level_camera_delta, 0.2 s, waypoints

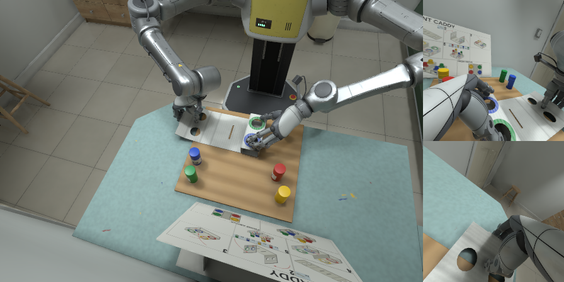R -137 725 519, 12 99 -4, -95 12 30, 37, tips 15 26 134, 25 82 136, 6 76 135, -11 79 132. L 109 680 437, -70 67 26, 41 8 91, 104, tips 9 10 133, 25 -111 135, 7 -112 135, -9 -113 131. Base. Camera 1524, -6 86 50, 100 7 0

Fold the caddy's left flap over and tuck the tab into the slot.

R510503496506501518498t500499500i500494499m500500500r500497500 L500507500501500500500t500500501i500499500m500500500r493500500 B500500500
